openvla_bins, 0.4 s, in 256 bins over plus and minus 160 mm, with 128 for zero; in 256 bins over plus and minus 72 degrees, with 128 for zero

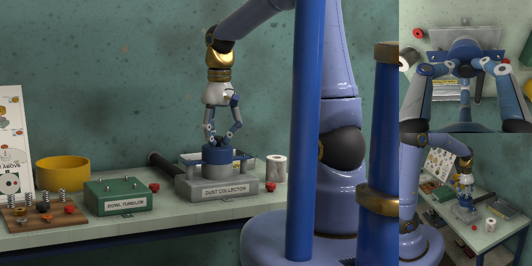R 46 16 1677, -2 98 22, -99 -5 12, 23, tips 0 -19 145, 17 10 146, -17 10 146. Base. Camera 521, 1 -98 -22

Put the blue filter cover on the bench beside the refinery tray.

128 118 126 128 128 128 15 128 130 127 126 127 125 130 128 126 128 128 128
